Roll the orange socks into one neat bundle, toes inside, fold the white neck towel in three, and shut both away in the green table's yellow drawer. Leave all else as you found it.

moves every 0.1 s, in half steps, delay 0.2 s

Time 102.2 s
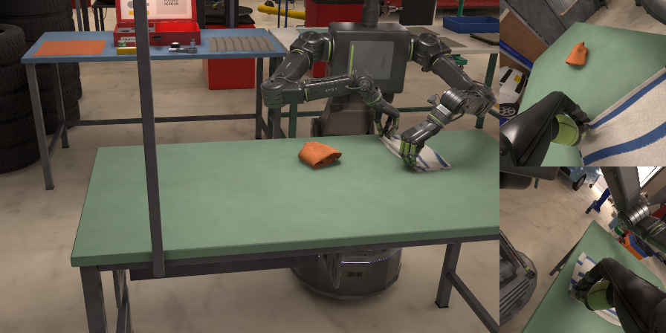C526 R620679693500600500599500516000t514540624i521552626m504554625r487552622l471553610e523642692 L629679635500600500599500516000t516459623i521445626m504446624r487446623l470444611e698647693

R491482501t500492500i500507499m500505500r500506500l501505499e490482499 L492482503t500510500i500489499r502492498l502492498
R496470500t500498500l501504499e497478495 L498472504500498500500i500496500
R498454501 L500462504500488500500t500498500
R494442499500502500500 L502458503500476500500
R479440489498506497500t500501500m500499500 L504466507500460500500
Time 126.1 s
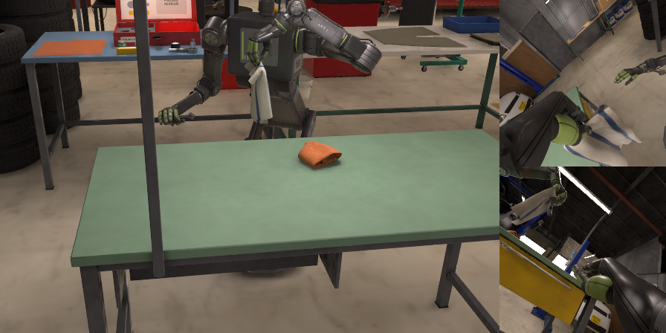C526 R426701753518537409507407463027t557579598i525621617m501620627r483605624l461581610e455688861 L507622716486599498598514515000t517463625i522448626m503449625r488453621l472451609e601616713

Rt498508491i500500501m501500499r501503497l501508493
Rt501501498i498476513m500488506r501493505l501501499
Rt504496504i497453512m500463510r502473511l504489505
Rt506494506i497449502m500449505r503453507l508469508
Rt506494506i498464492m501454493r503449498l509461502
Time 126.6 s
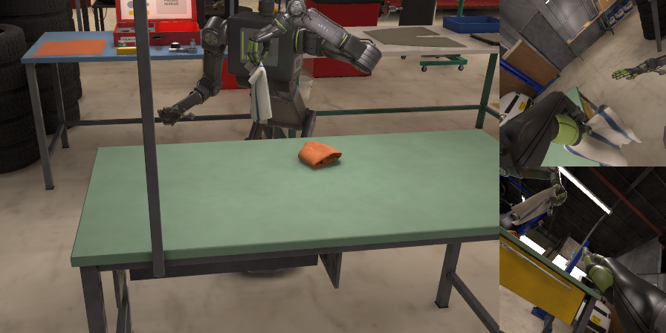C526 R426701753518537409507407463016t558602573i526627611m504639616r483635606l458616591e455688861 L507622716486599498598514515000t517463625i522448626m503449625r488453621l472451609e601616713

Ri499484492r502468493l506468495
Ri500494496m500489494l503483494
Rm500496498r500496497
Rl501496497
R500506500e497506502 L500506500e500508500
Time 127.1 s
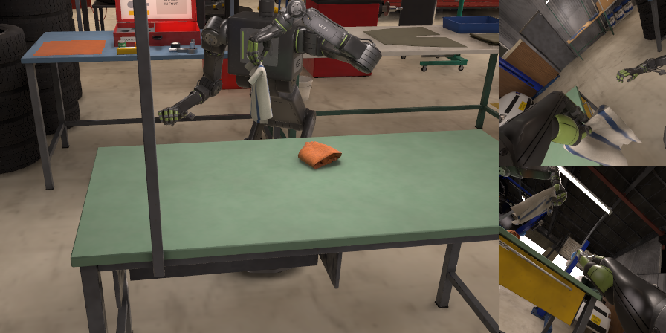C526 R426701753518537409507407463000t565595580i523581605m505585612r487580608l467572593e455688861 L507622716486599498598514515000t517463625i522448626m503449625r488453621l472451609e601616713

R500520500e497522502 L500522500e500522500
R500538500e500538500 L500538500e500538500
R500548500e501544497 L500546500e500546500
R500548500e502544496 L500548500e503546501
R500544500e501542497 L500544500e501542502
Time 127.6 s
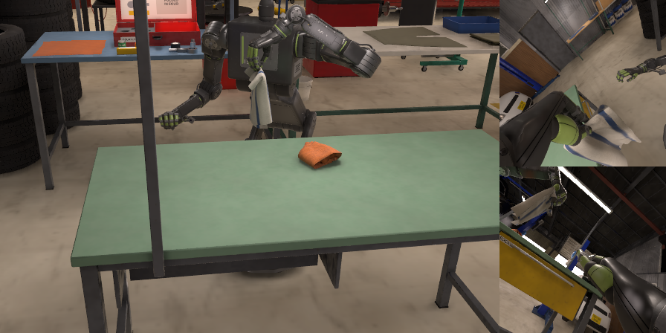C526 R426708753518537409507407463000t565595580i523581605m505584611r487579606l468569591e455692862 L507628716486599498598514515000t517463625i522448626m503449625r488453621l472451609e601621713

R499534498e499540503 L500532500e497536499
Re496526505 L500514500e494522499
R500502500
hold
L499500498
